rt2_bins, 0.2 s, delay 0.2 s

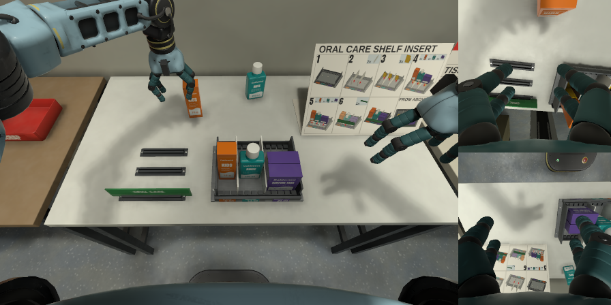R 344 -331 1154, 0 0 -100, 0 100 0, 108, tips 19 -62 131, 19 62 132, -19 61 131, -19 -60 131. L 602 152 1061, 0 -1 -100, 11 -99 1, 57, tips 19 37 131, 19 -37 131, -19 -37 131, -19 37 131. Base. Head 0 57. Camera 124 -1 1483, 54 0 -84, 0 -100 0

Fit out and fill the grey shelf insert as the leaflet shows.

0 130 128 127 128 128 128 9 128 128 128 128 128 128 128 128 128 128 128 128 130 128 127 128 128 128 125 128 128 128 128 128 128 128 128 128 128 128 128 155 120 128 128 128
